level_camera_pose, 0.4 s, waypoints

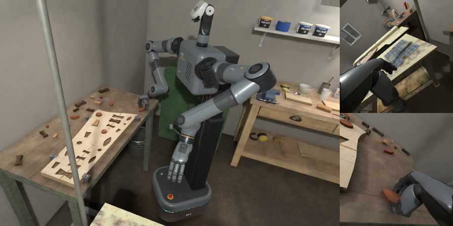R -112 864 1383, 0 100 0, -77 0 63, 27, tips 16 25 123, 25 68 124, 6 68 124, -13 40 63. L 105 741 682, 0 100 0, 31 0 95, 96, tips 17 13 122, 29 -106 123, 6 -107 125, -18 -107 121. Base. Camera 1725, 6 54 84, 99 -11 0
R472716596500600500423500563027t500500500i500500500m500500500r500500500 L526685420500600500531500595096t500500500i500500500m500500500r500500500 B500500500

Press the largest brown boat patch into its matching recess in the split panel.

R472714596500600500423500563012t501513497i500494499m500494498r500501496
